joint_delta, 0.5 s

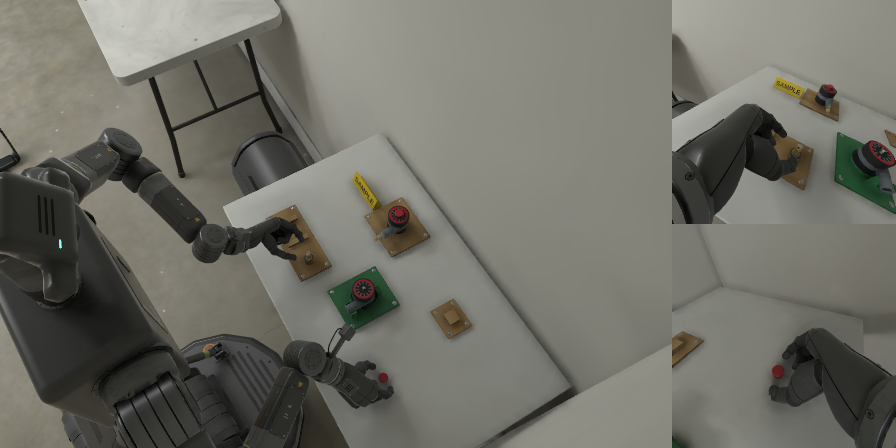R joints -7 23 -25 109 -33 -85 133, 383 -304 18, 59 -1 -81, 0 -100 1, 31, tips 15 14 124, 15 78 126, 6 43 74, -10 40 66, -21 39 59. L joints 36 41 -89 113 -25 -63 154, 406 67 65, 43 -64 -64, -83 -56 0, 22, tips 15 -21 124, 15 -72 126, 6 -44 74, -10 -40 66, -21 -39 60. Torso joints 377. Base. Camera 150 -488 1303, 27 39 -88, 81 -59 -2

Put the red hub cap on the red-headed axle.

R505497500485499509503488t500507500i500489500m500500499r500500500l500500500 L500500500500500500500499t500500500i500500500m500500500r500500500l500500499 B500500500
